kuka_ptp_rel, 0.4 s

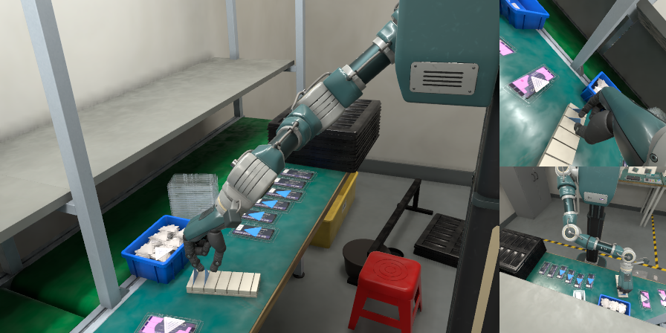R joints 47 -15 -91 70 12 -76 78, 422 303 50, -1 0 -100, 96 27 -1, 4, tips 15 33 124, 16 60 125, 6 43 74, -10 40 66, -21 39 60. Torso joints 754. Base. Camera 9 900 598, 41 -81 -42, -90 -42 -6

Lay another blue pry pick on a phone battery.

PTP_REL {A1 -0.30, A2 -0.06, A3 -0.14, A4 -0.56, A5 -0.27, A6 0.52, A7 0.06}
GRIP(3.7)
SET_thumb({thumb_x -0.2, thumb_y -1.1, thumb_z 0.7})
SET_index({index_x 0.2, index_y -0.2, index_z 0.2})
SET_middle({middle_x 0.1, middle_y 0.5, middle_z 0.0})
SET_ring({ring_x -0.4, ring_y 0.3, ring_z 0.6})
SET_little({little_x -0.1, little_y 0.0, little_z -1.0})
